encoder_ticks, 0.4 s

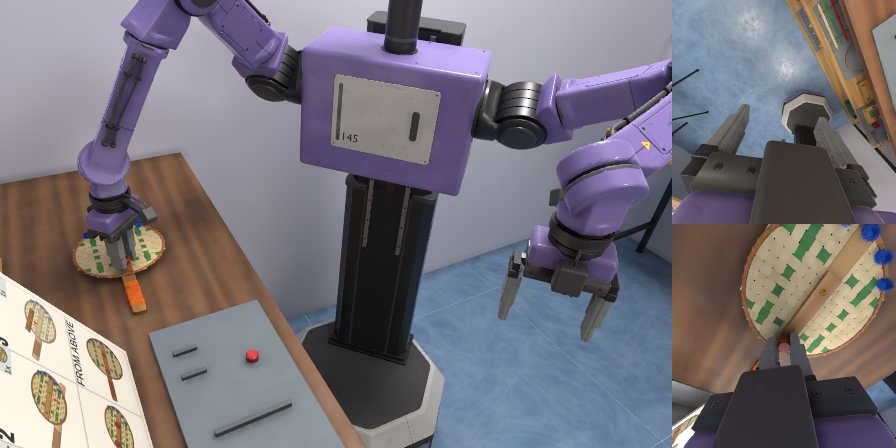R joints 140 8 -26 116 32 -31 49, 400 -419 36, 0 0 -100, -100 -1 0, 19. L joints 151 53 32 105 -31 -95 61, 478 317 225, 0 0 -100, 0 -100 0, 94. Torso joints 715. Base. Camera 1048 184 712, -79 -22 -58, -31 95 6
3643,2141,1751,3370,2416,1700,2610,19,3763,2656,2412,3246,1691,962,2737,94,715,0,0,2048

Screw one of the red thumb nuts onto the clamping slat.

3597,2055,1709,3373,2626,1651,3041,0,3762,2655,2412,3246,1692,962,2737,94,715,0,0,2048
